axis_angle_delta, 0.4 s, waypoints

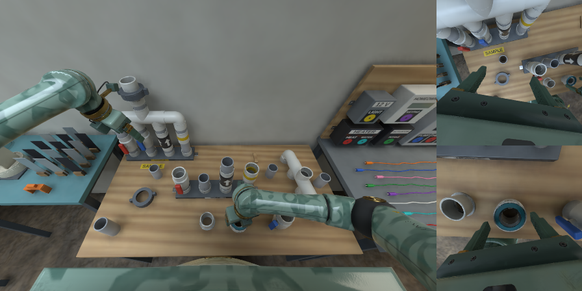R 287 -84 800, 0 1 -100, 26 -96 -1, 86. L 494 310 1068, 24 -12 -96, -43 -90 1, 94. Base. Head 0 50. Camera 116 0 1457, 64 0 -77, 0 -100 0

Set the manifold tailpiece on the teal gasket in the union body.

right position: 0.5 6.2 3.2; rotation: -1.00 0.05 -0.02 0.1; gripper: 7.9
base: 0.0 0.0 0.0
